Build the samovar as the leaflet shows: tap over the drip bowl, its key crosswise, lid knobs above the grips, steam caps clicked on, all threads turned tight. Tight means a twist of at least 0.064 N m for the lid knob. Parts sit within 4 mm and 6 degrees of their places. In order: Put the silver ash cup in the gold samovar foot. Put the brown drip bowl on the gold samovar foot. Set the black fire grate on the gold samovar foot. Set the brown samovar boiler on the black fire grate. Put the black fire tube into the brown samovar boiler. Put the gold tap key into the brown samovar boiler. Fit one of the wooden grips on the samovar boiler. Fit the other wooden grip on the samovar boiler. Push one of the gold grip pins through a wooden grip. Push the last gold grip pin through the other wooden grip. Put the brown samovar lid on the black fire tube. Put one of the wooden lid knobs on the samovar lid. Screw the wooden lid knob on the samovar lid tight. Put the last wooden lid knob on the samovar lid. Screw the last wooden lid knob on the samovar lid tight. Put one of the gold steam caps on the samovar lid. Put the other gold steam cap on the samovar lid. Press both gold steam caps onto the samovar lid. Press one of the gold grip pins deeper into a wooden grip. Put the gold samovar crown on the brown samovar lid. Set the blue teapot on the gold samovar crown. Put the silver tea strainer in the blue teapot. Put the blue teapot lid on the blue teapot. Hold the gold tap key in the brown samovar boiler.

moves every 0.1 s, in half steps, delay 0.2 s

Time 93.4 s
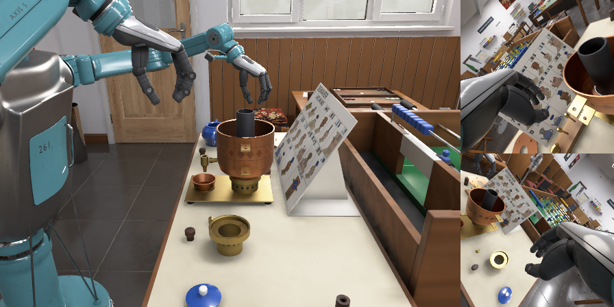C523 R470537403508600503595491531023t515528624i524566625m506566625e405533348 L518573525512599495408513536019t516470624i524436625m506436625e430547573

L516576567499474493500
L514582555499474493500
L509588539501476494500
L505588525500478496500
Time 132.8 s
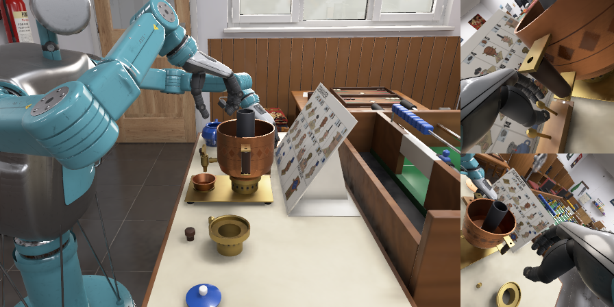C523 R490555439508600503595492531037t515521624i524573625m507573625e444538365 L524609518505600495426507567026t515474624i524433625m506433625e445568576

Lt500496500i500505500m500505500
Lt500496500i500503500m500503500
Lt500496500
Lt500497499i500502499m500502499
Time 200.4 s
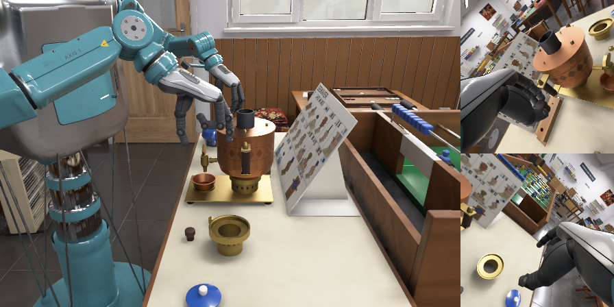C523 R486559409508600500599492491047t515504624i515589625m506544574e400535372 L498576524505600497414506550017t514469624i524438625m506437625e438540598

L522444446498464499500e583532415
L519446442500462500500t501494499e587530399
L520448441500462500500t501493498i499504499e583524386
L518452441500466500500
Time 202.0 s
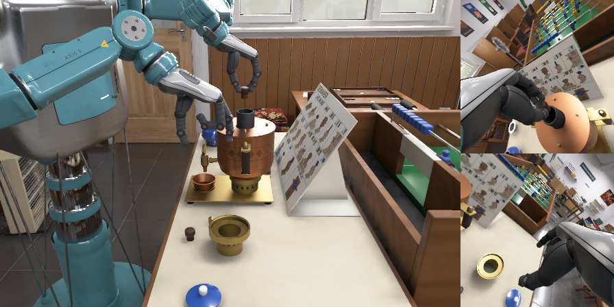C523 R486560409508600500599492491047t515504624i515589625m506544574e400535372 L506552474505600503411506456017t515469624i524438626m506436625e489505532

L498558487500480500500e494508465
L500538500498488499500t501496499e497504485
L499516502t501492498i499503499m500503499
Lt501489498i499505499m500504499
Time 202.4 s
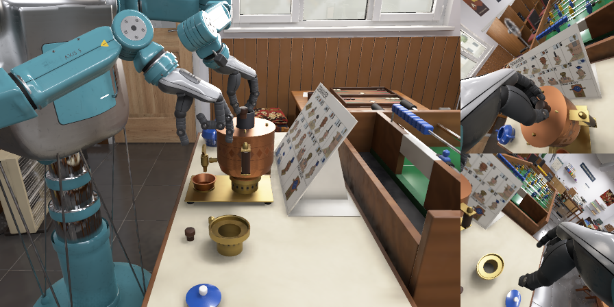C523 R486560409508600500599492491047t515504624i515589625m506544574e400535372 L506565469505600504421506439018t515470624i524438625m507436625e488507523

hold
Lt501491498
L507504499502502501500t501493498i499504499m499503499
L513508498503502499500t501495499m499502499e499494493
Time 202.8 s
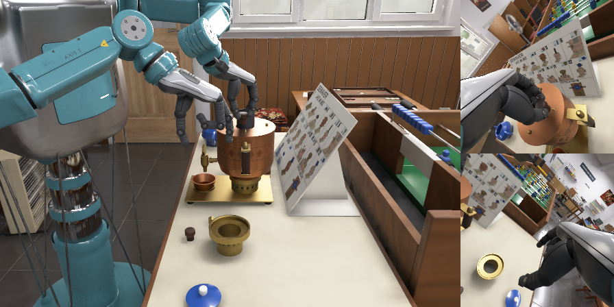C523 R486559409508600500599492491047t515504624i515589625m506544574e400535372 L505565469505600503421506438017t515469624i524438626m507436625e488507523

L510512498t501497499i499503499e499490488
L503514499t501498499i500502499m500501499e499492493
L500514500t500498499m501501500e499494493
L500512500t500496499e499492493
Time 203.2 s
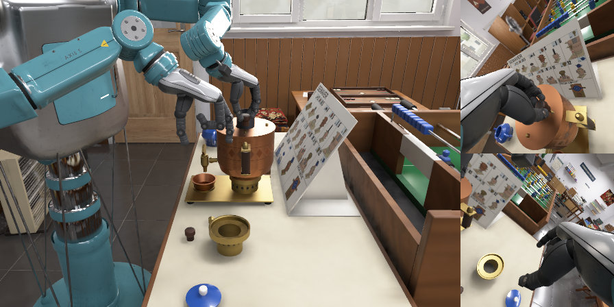C523 R486560409508600500599492491047t515504624i515589625m506544574e400535372 L507567469505600505421507439017t515470624i523438626m506436625e488505522

L500510500t500494499e499492493
L502510501t501493498i499503499m500503499e499492493
L500508500t501494499
L500508500
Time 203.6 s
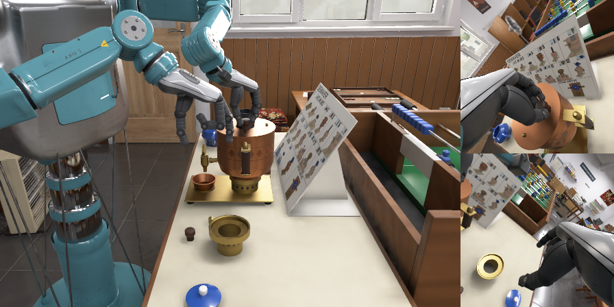C523 R486559409508600500599492491047t515504624i515589625m506544574e400535372 L507570469505600505421507439017t515469624i524438625m507436625e487504521

L500510500t500494499i499504499
L500508500t500493498
L500504500
Lt500494498i500503499
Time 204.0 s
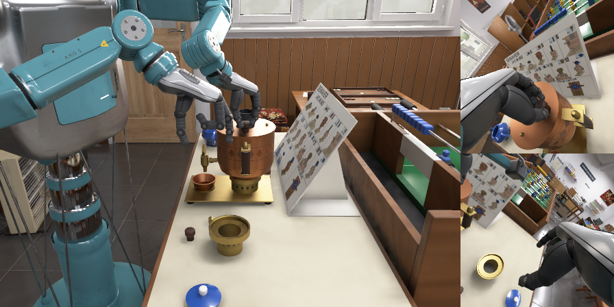C523 R486559409508600500599492491047t515504624i515589625m506544574e400535372 L507572469505600505421507439017t515470624i523438625m507436625e487504521

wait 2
Lt501492498i499504499
Lt501490498m499504499e500524504
Li499505499e499544511
Le497550510
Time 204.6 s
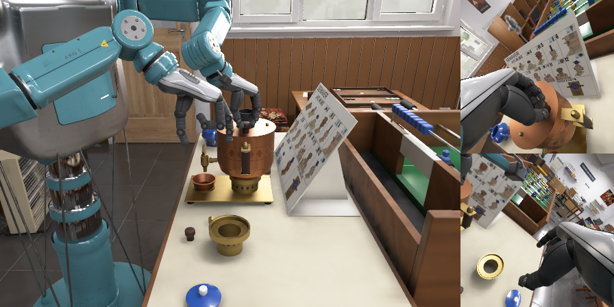C523 R486559409508600500599492491047t515504624i515589625m506544574e400535372 L507572469505600505421507439017t515469624i524438625m507436625e487506521

L500502500500510500500t501492498i499505499e497540514
L499502502500546500500t500493498i500504499m500503499
L499504502500584500500t500495499i500503499m500502499
L498504504500604500500t500496499i500502499
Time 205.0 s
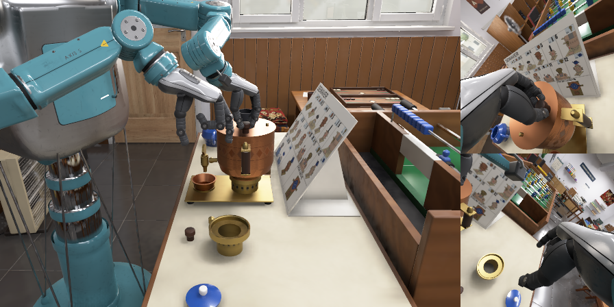C523 R486559409508600500599492491047t515504624i515589625m506544574e400535372 L507572469505600504417507444016t515469624i524438625m506436625e487513526

L500502504500608500500t500497499m501501499e505472607
L500502504500608500500
L501502503500606500500t500495499e489474603
L500504504499606502500t500492498i499503499m500503499
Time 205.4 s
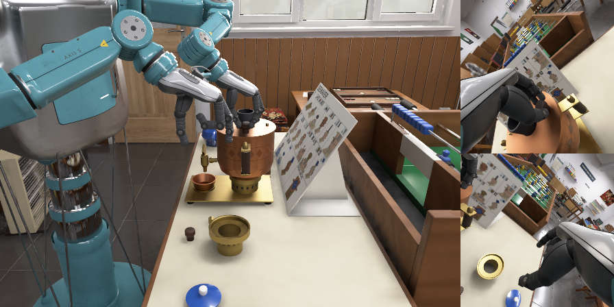C523 R486560409508600500599492491047t515504624i515589625m506544574e400535372 L507572469507600500401507515017t515470624i524438625m506436625e489508547

L500504504499604502500t500490497i499504499m499504499
L501504503499586502500t500490497i499505499e489468542
L501502503499568502500m500505499
L499502502499558502500
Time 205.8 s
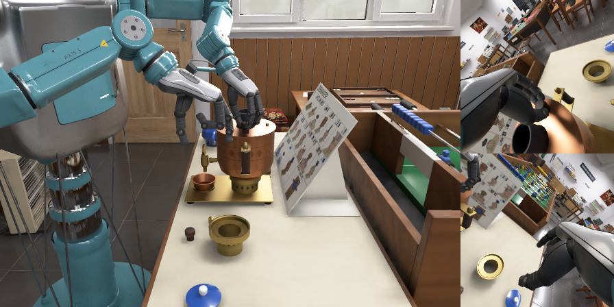C523 R486559409508600500599492491047t515504624i515589625m506544574e400535372 L507572469505600495443507582016t515468624i524438625m506436625e486502561

L501504503499554502500
L502502501498550499500
L504502500500546500500t501492498e502518496
L503502499500544500500e500552504
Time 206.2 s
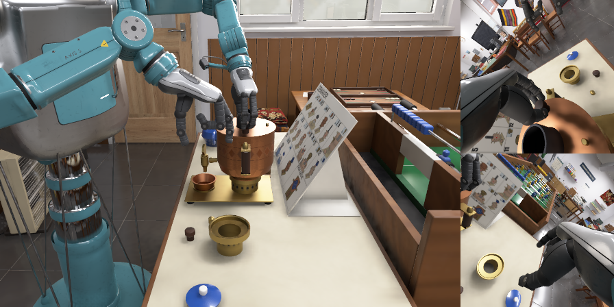C523 R486559409508600500599492491047t515504624i515589625m506544574e400535372 L507572470502600493475507596016t515468624i524439625m507436625e486496560

L502502501499546502500t500492498i499504499m500503499
L502504501500560500500t500492498i499503499e501574485
L502504501500582500500t500493499
L502504501499598502500t499494499
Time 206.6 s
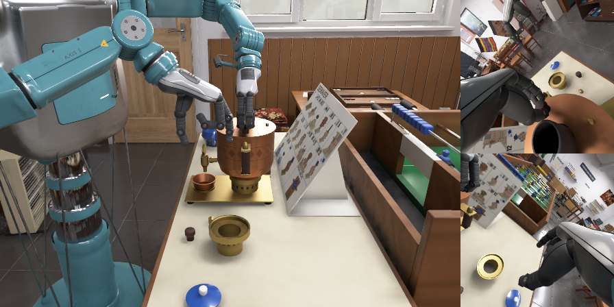C523 R486559409508600500599492491047t515504624i515589625m506544574e400535372 L507572470500600492508508599016t516469624i524439625m507437625e486507560

L503502499499606502500i500503499m500502499
L501502498499608502500t499495498
L501502498501608503500t499496499i500502500
L501502498502584501500e490492370
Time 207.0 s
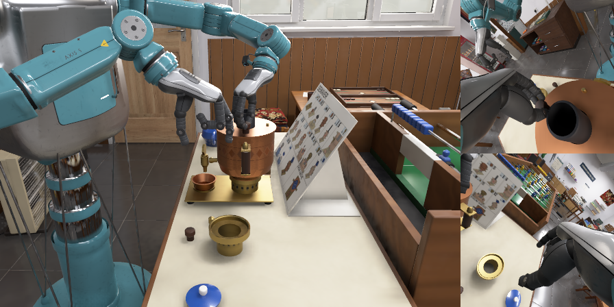C523 R486559409508600500599492491047t515504624i515589625m506544574e400535372 L508572470496600493571508570017t516469624i524438625m507436625e488515539

L498500499502544501500t500494498i499503499m500503499
Lt500493498
hold
Lt500493498i499503499
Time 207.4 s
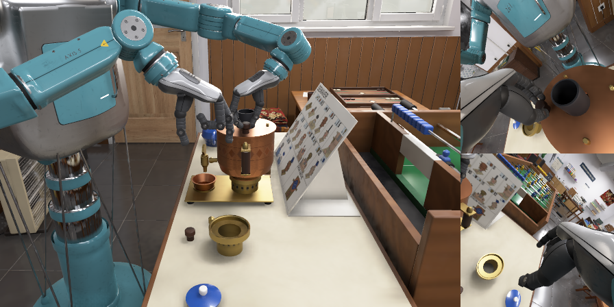C523 R486559409508600500599492491047t515504624i515589625m506544574e400535372 L507572470492600496595509529017t515469624i524438625m507436625e487514522

L500502500503500495500t500496499i500502499m500502499
L499506497505498487500t500501500i500501500m500501500
L501506498505498487500i500499500m500499500
L503506499504498493500t500502500i500498500m500498500
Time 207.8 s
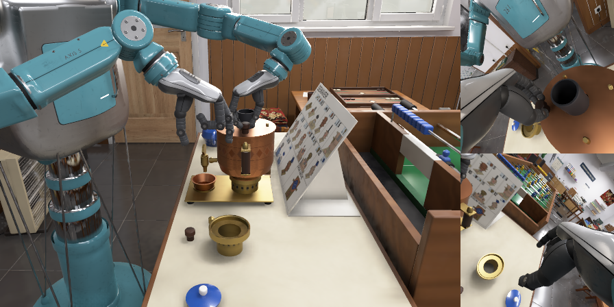C523 R486559409508600500599492491047t515504624i515589625m506544574e400535372 L507572470496600498595504530018t515470624i524438625m507436625e487513524

L503504499503476499500t500502500i500498500m500497500
L500502500500436500500t500503500i500497500m500497500e511498578
L499500502500408500500i500497500
L499498502500396500500
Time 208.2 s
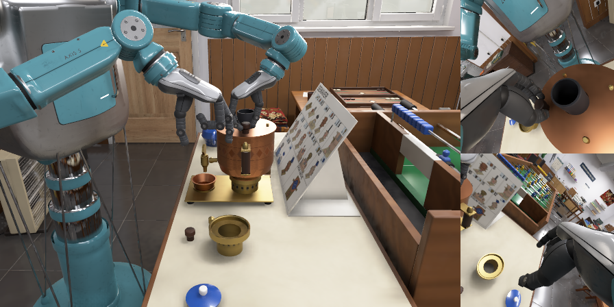C523 R486560409508600500599492491047t515504624i515589625m506544574e400535372 L508573469500600500591500542023t515472624i524435625m507433625e488513532

L500498500498394499500t500501500i500497500e493482607
L500500500498396499500t500501500
L500498500498406499500i500499500e492450557
L498498499497424501500t500502500e496434529
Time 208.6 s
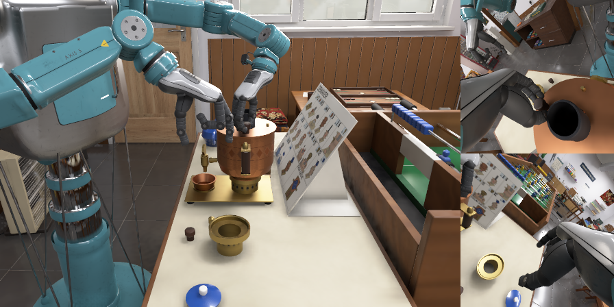C523 R486560409508600500599492491047t515504624i515589625m506544574e400535372 L508573470500600501539499592027t515473624i524432625m507432625e487509553

L497498501497440501500e499430506
L499502502500444500500t501503501
L498502504500446500500
L496502503500446500500t502503501
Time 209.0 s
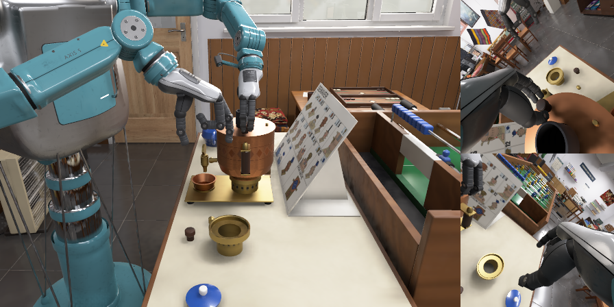C523 R486560409508600500599492491047t515504624i515589625m506544574e400535372 L508573469500600500487500599027t513473624i524431625m507432625e487495556

L500498500498446499500
L501498498498444499500t500499500
L503500499500432500500
L503500499500412500500e509524466
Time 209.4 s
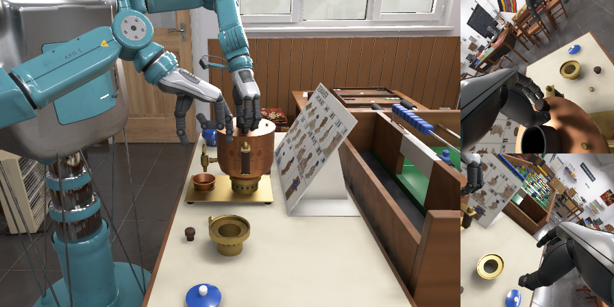C523 R486559409508600500599492491047t515504624i515589625m506544574e400535372 L508573470500600500450500586030t515476625i524431625m507432625e487495556

L501498498501398498500
L501498498501392498500
L501500498501392498500e509516414
L500500500501394498500
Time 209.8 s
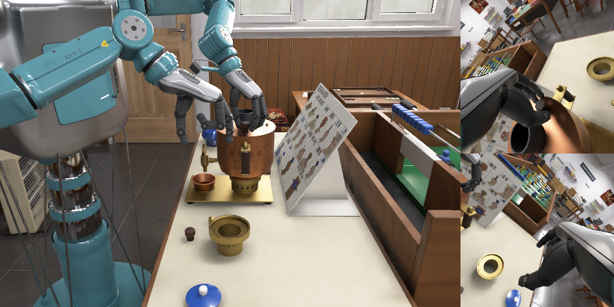C523 R486559409508600500599492491047t515504624i515589625m506544574e400535372 L508573470499600500408499539029t515475625i524431625m507432625e489500547

L498500499501394498500e498518406
L498502499502394501500
L498500499502420501500
L497500501502462501500
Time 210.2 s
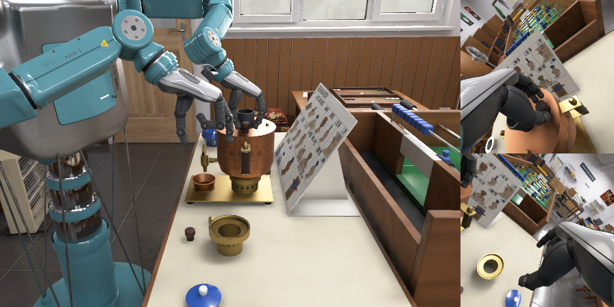C523 R486559409508600500599492491047t515504624i515589625m506544574e400535372 L508573469500600499407500463029t515475625i524431625m507432625e489504528

hold
hold
Lt500498500i500501500
L501500498t500494500i500505500m500505500
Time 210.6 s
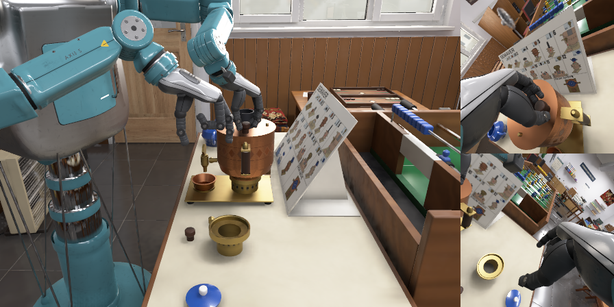C523 R486559409508600500599492491047t515504624i515589625m506544574e400535372 L508573470500600499420499440029t515475625i524431625m507432625e488506525

L501500498500502500500
Lt500499500i500505500m500505500
L500500500500502500500t500497499i499500500m500499500
L500500500500502500500t501493498i499501499m500501499
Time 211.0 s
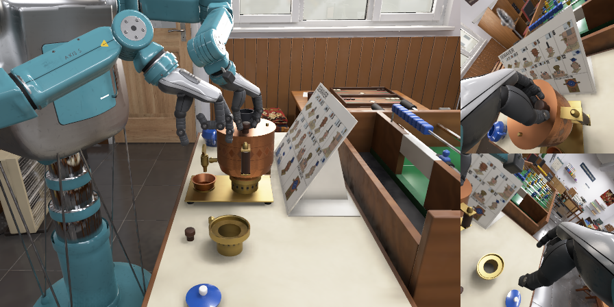C523 R486559409508600500599492491047t515504624i515589625m506544574e400535372 L508573469500600500420500441021t515472625i524436625m507436625e488506525

L500500500500510500500t501490497i499502498m499502498
L502500501500544500500i500503499e505484532
L502500501500580500500t500492498i500504499m500504499
L501500503500602500500e506472582
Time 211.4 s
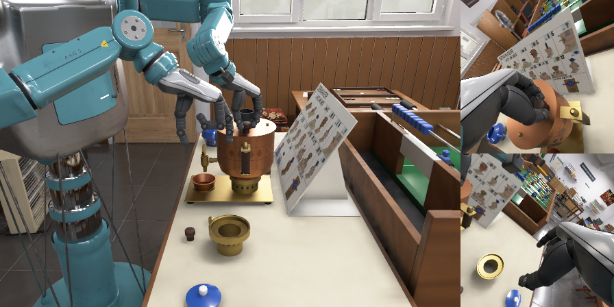C523 R486560409508600500599492491047t515504624i515589625m506544574e400535372 L508573469500600500412500452018t516469624i523436624m506436624e489504527

L499500502499610502500
L500500500499610502500m500503499
L500500500499610502500e491482586
L499500502500608500500
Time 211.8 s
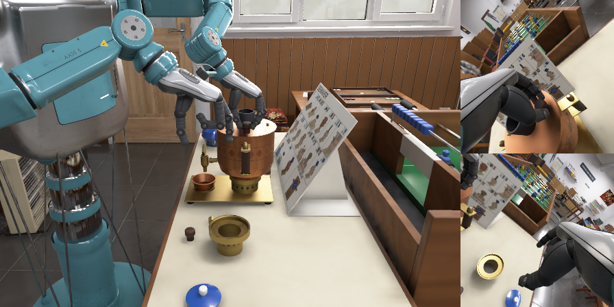C523 R486559409508600500599492491047t515504624i515589625m506544574e400535372 L508573469499600500403499526018t516469624i524437625m507436625e489500545

L499502502499604502500e488472552
L500500500497586501500e491462525
L500500500497564501500
L500500500499552502500
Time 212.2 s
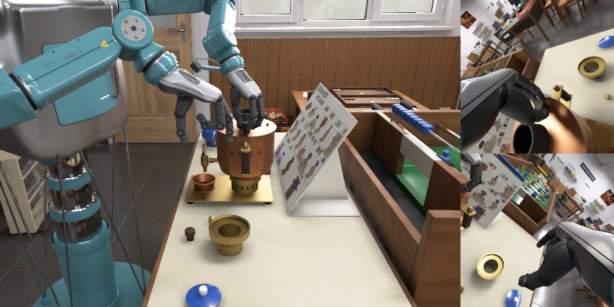C523 R486559409508600500599492491047t515504624i515589625m506544574e400535372 L508573470499600501440499580018t516469624i524437625m507436625e487494556

L503500499499550502500e501496494
L503500499498552499500e501532512
L501500498498556499500e501562514
L500500500500560500500e501574507
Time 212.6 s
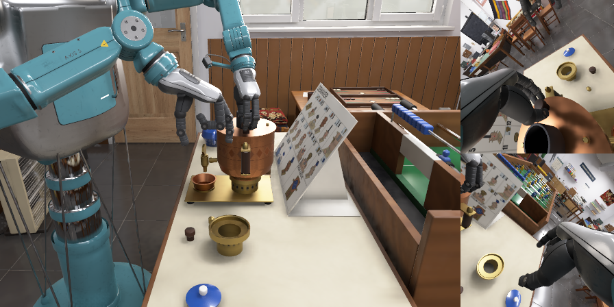C523 R486560409508600500599492491047t515504624i515589625m506544574e400535372 L508573469499600500475500597018t516469624i524437625m507436625e487493556

L500500500500562500500e500574496
L500500500500576500500
L500500500500594500500
L500500500500606500500
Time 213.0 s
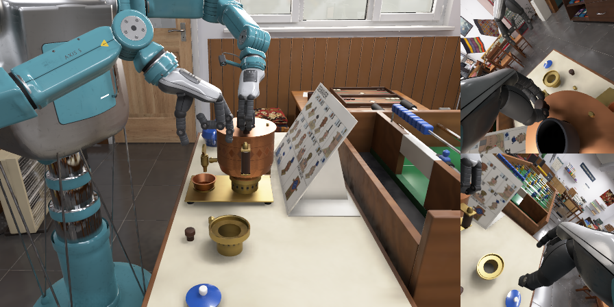C523 R486560409508600500599492491047t515504624i515589625m506544574e400535372 L508573469500600500518500598018t516469624i524437625m507436625e487508554

L500500500498610499500
L498500499498580499500
L498500499500536500500
hold
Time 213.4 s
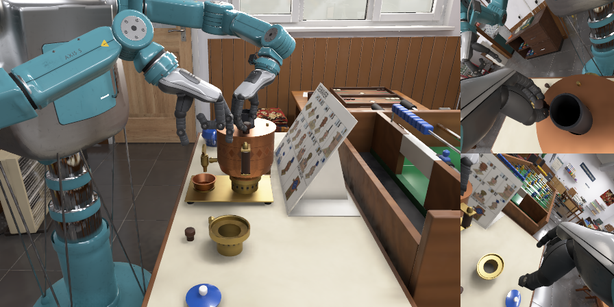C523 R486560409508600500599492491047t515504624i515589625m506544574e400535372 L508573469499600499583502556018t516469624i524437625m507436625e488513536

hold
hold
hold
hold
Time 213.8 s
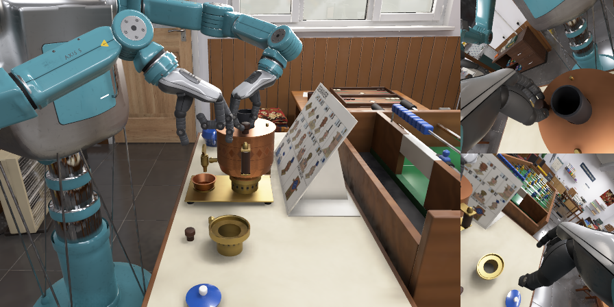C523 R486559409508600500599492491047t515504624i515589625m506544574e400535372 L507573469499600499585501553018t516469624i524437625m507436625e488513534

L503500499
Lt499492498
hold
L502500501
hold
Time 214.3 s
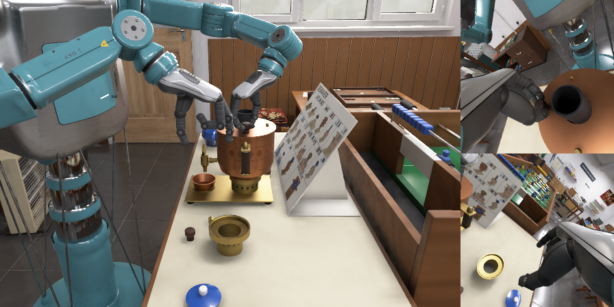C523 R486559409508600500599492491047t515504624i515589625m506544574e400535372 L508573469499600499584501553018t516469624i524437625m507436625e488513534

Lt499495499i500502500m500502499
Lt500499500i500501500m500501500
L500500500501486498500t500501500i500499500m500499500
L500500500503446499500t500502500i500499500m500499500
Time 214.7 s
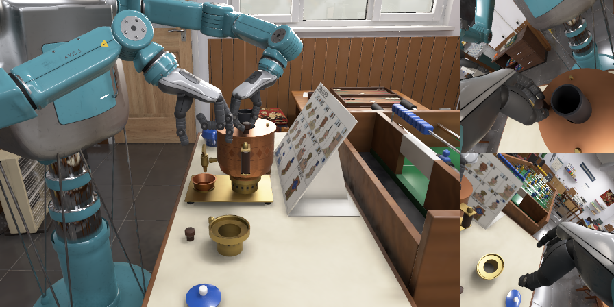C523 R486559409508600500599492491047t515504624i515589625m506544574e400535372 L508573469499600499584501554019t515470624i524436625m507435625e488513534

L500502500500410500500t500502500i500498500m500498500e498492594
L502500501500396500500t500502500i500497500m500497500
L500498500500398500500t500502500e490466583
L498500499498414499500m500499500e493450555
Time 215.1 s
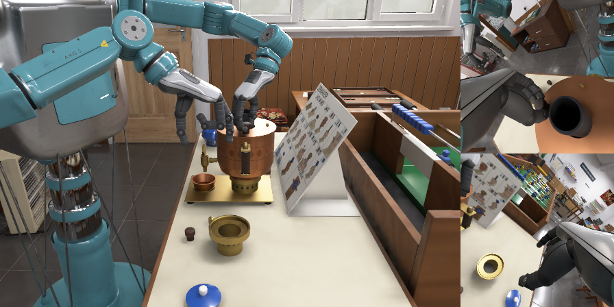C523 R486559409508600500599492491047t515504624i515589625m506544574e400535372 L508573470500600501545499589023t515472624i524434625m507433625e488511550

L498500499497430501500e498434526
L499500502497436501500i500501500
L499500502500438500500t501501500e499440497
L499502502500442500500
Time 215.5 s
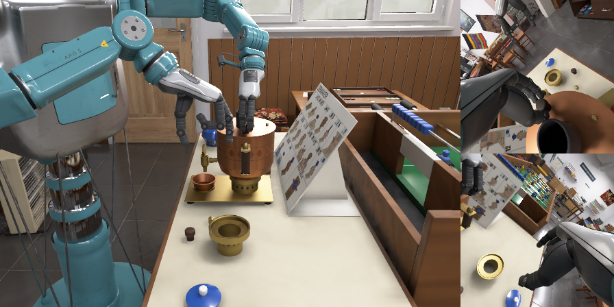C523 R486559409508600500599492491047t515504624i515589625m506544574e400534372 L508573469500600500491500600026t515473624i524433625m507432625e487499557

L497502501500446500500t502502500
L498500499500446500500
L500500500500434500500t501500500
L503498499498416499500t500501500i500499500
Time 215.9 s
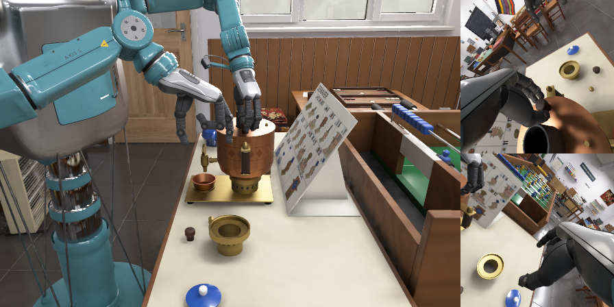C523 R486559409508600500599492491047t515504624i515589625m506544574e400535372 L508573469499600501452499588026t516474624i524434625m507432625e487494556

L503498499499402497500t499501500e510522460
L501498498501394498500i500498500
L501500498501390498500e511514411
L501500498501388498500
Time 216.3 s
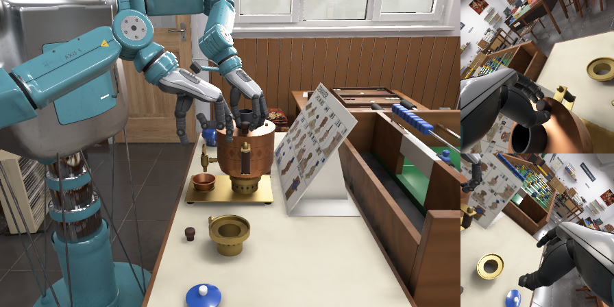C523 R486559409508600500599492491047t515504624i515589625m506544574e400535372 L508573470499600500408499539028t515475624i524432625m507432625e489499549

L501500498501388498500
L498500499502388501500e494524404
L497500501502406501500t500499500
L497500501502448501500
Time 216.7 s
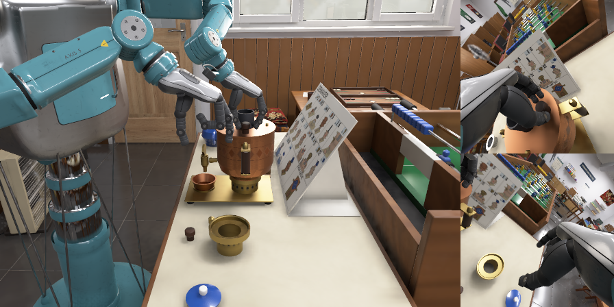C523 R486560409508600500599492491047t515504624i515589625m506544574e400535372 L508573469500600499412499452029t515476624i524431625m507432625e489504530

hold
hold
hold
Lt500496500i500503500m500504500
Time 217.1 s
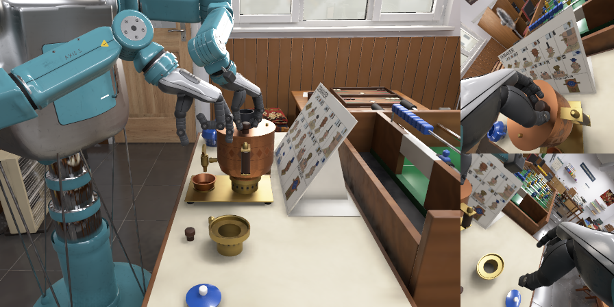C523 R486559409508600500599492491047t515504624i515589625m506544574e400535372 L508573470499600499420499440028t515475624i524431625m507432625e488506525

Lt500495500i500504500m500505500
L500500500500502500500i500504500m500505500
Lt500501500i500504500
L500500500500502500500t500497499i499500500m500500499
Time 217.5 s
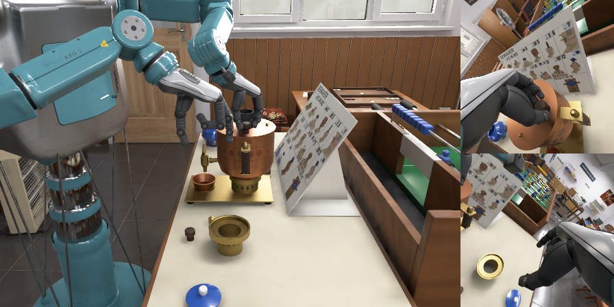C523 R486559409508600500599492491047t515504624i515589625m506544574e400535372 L508573469499600500420499441021t515472625i524435625m507436625e488505525

L500500500500510500500t500492498i499501499m500502499
L500500500500544500500t501490498i499501499
L500500500500580500500i500502499m500504499e508476558
L501500503500602500500i500503500
